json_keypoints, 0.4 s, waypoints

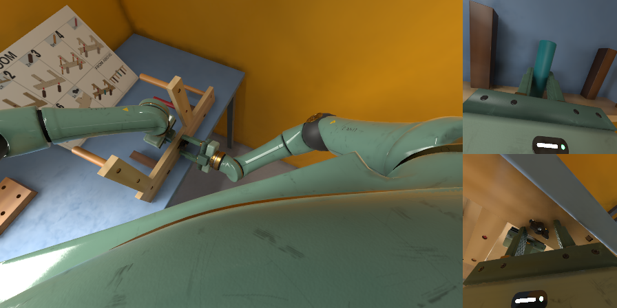R 421 75 56, 68 74 0, -47 43 -77, 54. L 478 136 51, 28 11 -95, 73 -67 14, 26. Base. Camera 110 4 631, 37 -13 -92, -30 -95 2
{"right": {"points": [340.0, -13.7, 55.8, 438.5, 58.9, 83.9, 403.8, 90.5, 27.2]}, "left": {"points": [444.3, 122.7, 165.1, 495.4, 120.2, 54.1, 461.5, 151.0, 47.5]}, "base": [0.0, 0.0, 0.000]}

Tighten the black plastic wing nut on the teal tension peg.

{"right": {"points": [340.0, -13.4, 55.5, 420.5, 75.6, 72.1, 422.2, 74.0, 38.6]}, "left": {"points": [444.0, 122.6, 165.4, 491.6, 123.3, 53.7, 464.7, 147.8, 48.4]}, "base": [0.1, -0.2, 0.000]}
